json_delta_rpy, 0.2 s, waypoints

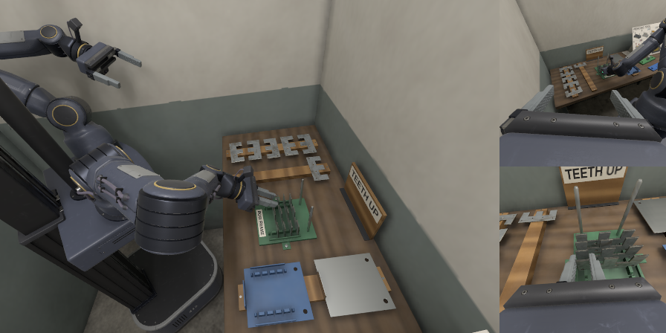R 409 -431 904, 65 -47 -59, -59 -81 0, 24. L 263 61 1241, 53 -74 -43, -84 -52 -14, 110. Base. Camera 95 -754 1508, 42 57 -70, 75 -66 -8

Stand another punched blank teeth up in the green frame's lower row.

{"right": {"position": {"x": -0.4, "y": -0.2, "z": -0.7}, "rotation": {"roll": -0.1, "pitch": 0.2, "yaw": 0.0}, "grip": 0.35}, "left": {"position": {"x": -0.1, "y": 0.0, "z": 0.0}, "rotation": {"roll": 0.0, "pitch": -0.1, "yaw": 0.0}}, "base": {"forward": 0.0, "left": -0.1, "turn_left": 0.0}}
